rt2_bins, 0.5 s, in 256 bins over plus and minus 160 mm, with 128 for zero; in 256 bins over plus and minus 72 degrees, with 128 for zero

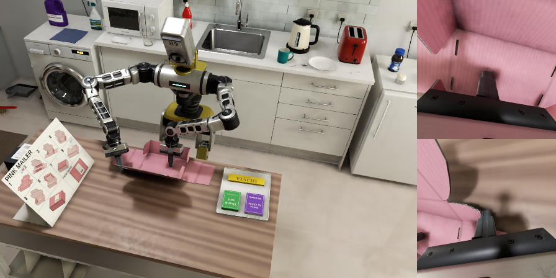R 516 -177 23, 43 39 -81, 35 -91 -24, 0. L 410 50 16, 19 0 -98, 2 -100 0, 0. Base. Camera 1682 558 1373, -73 -18 -65, -27 96 3

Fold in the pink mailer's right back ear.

0 95 146 149 128 128 128 254 128 128 128 128 128 128 253 128 128 128
